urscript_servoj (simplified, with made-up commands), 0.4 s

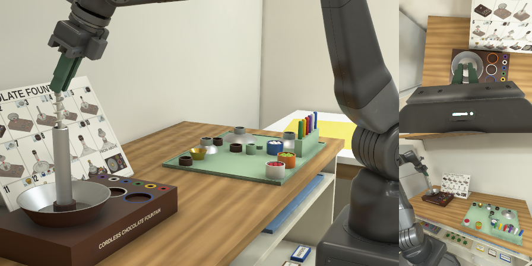R joints -46 32 63 -18 62 41, 591 366 1155, 47 9 -88, 18 -98 0, 12. Torso joints 441. Base. Camera -85 1093 1296, 46 -86 -23, -88 -47 0
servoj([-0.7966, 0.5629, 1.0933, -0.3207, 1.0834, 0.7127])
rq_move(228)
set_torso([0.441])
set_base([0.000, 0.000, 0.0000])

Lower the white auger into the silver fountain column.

servoj([-0.7943, 0.5929, 1.2070, -0.3480, 0.9467, 0.7658])
rq_move(238)
set_base([0.000, 0.000, 0.0001])
